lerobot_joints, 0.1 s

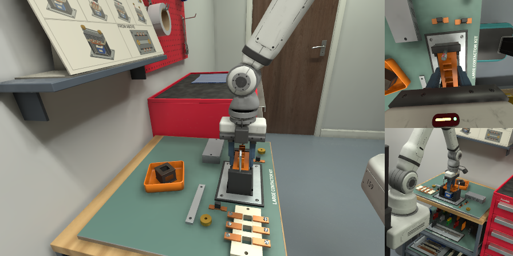R joints 4 23 126 0 30 -97, 472 -31 881, 0 0 -100, -100 -5 0, 40. Torso joints 483. Base. Camera 429 458 1199, 31 -86 -40, -95 -31 -7
{"j1.pos": 4.3, "j2.pos": 23.5, "j3.pos": 126.3, "j4.pos": 0.0, "j5.pos": 30.1, "j6.pos": -97.0, "grip.pos": 36, "t1.pos": 483.2, "forward.pos": 0.0, "left.pos": 0.0, "turn_left.pos": 0.0}

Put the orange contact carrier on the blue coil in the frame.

{"j1.pos": 4.3, "j2.pos": 23.5, "j3.pos": 126.3, "j4.pos": 0.0, "j5.pos": 30.1, "j6.pos": -97.0, "grip.pos": 50, "t1.pos": 483.2, "forward.pos": 0.0, "left.pos": 0.0, "turn_left.pos": 0.0}
